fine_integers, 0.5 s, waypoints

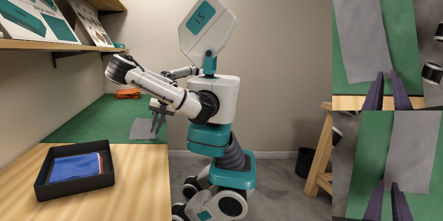R 433 -171 46, 18 24 -95, 87 42 27, 16. L 313 80 47, 29 0 -96, -87 -41 -27, 16. Base. Camera -77 876 443, 36 -88 -31, -92 -39 2
43307,-17081,4627,16187,26215,4681,1569,31282,7953,4747,-24812,16053,-3722,1629,0,0,0

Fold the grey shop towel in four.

46090,-14556,4838,16753,26711,2286,1569,34993,8526,4874,-26018,16607,-2219,1628,0,1,-3
